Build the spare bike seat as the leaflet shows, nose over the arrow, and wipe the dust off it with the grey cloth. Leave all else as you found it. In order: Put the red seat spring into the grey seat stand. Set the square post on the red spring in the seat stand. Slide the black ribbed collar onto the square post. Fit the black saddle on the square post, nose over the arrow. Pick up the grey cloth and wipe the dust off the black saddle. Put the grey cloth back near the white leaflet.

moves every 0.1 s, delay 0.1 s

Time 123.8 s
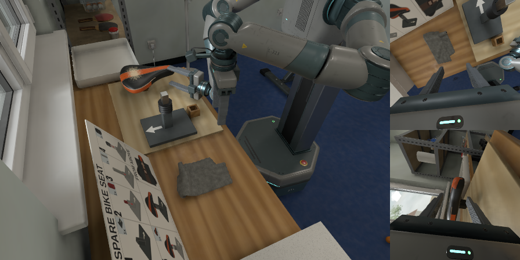C546 R473663501416500554500600500073e528598520 L522632396500600500487500599071e602577370

R472501521e483514527
R466502524e481517533
R463502526e482517533
R464501525e485512529
R470501522e489511522
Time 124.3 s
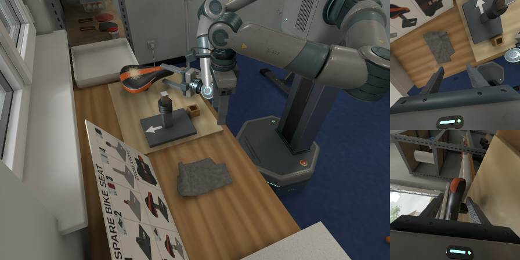C546 R463664508416500554500600500073e522602530 L522632396500600500487500599071e602577370

R477500517e492509518
R487500511e495509513
hold
hold
hold
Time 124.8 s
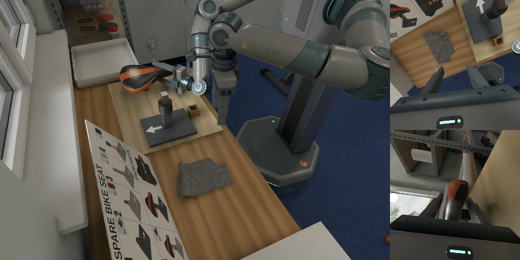C546 R454665514416500554500600500073e518604538 L522632396500600500487500599071e603576370

hold
R501499501500500501460
R500499501500500501460
R500499501500500500460
R500499501500500500490
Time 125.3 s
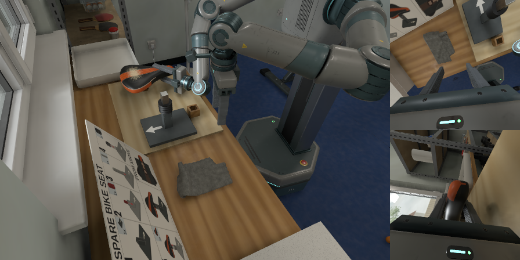C546 R454665514416500554500600500044e518605538 L522632396500600500487500599071e602576370

R500499501500500500490
R501499501500500500490
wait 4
R501491501
R501482501
R500471501
